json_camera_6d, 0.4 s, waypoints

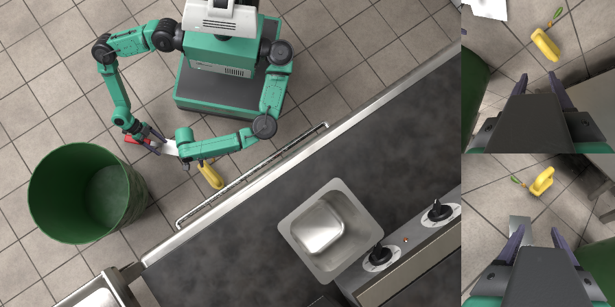R -309 -29 1739, 63 54 55, -36 84 -41, 56. L -146 48 1603, 8 45 89, 100 -8 -5, 45. Camera 1817, 0 -14 -99
{"right": {"position": [-0.309, -0.029, 1.739], "rotation": [0.683, -0.057, -0.728, -0.362, 0.840, -0.405], "gripper": 0.056}, "left": {"position": [-0.146, 0.048, 1.603], "rotation": [-0.042, -0.888, 0.458, 0.996, -0.075, -0.055], "gripper": 0.045}}

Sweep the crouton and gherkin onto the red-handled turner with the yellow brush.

{"right": {"position": [-0.399, -0.059, 1.778], "rotation": [0.787, 0.057, -0.615, -0.214, 0.959, -0.185], "gripper": 0.056}, "left": {"position": [-0.116, 0.063, 1.671], "rotation": [-0.533, -0.819, 0.213, 0.845, -0.526, 0.093], "gripper": 0.045}}
